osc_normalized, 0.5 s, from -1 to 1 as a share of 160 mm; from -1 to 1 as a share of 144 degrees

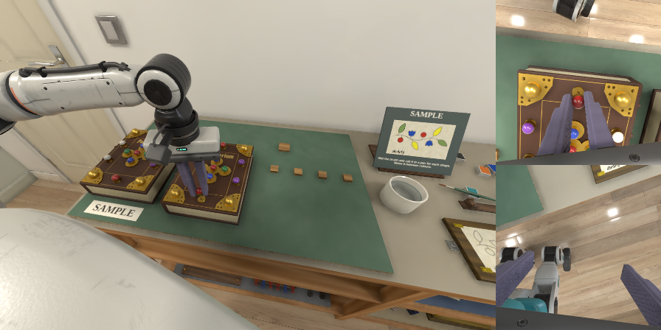R 311 -309 295, 0 0 -100, -17 -98 0, 128. L 332 267 108, 1 1 -100, -53 85 0, 18. Base. Head 27 46. Camera 142 36 478, 62 32 -72, 46 -89 0

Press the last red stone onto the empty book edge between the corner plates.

[0.000, 0.000, 0.000, 0.000, 0.000, 0.000, -1.00, -0.005, -0.010, -0.057, 0.000, 0.000, 0.000, 1.00, 0.000, 0.000, 0.000, 0.000, 0.000]
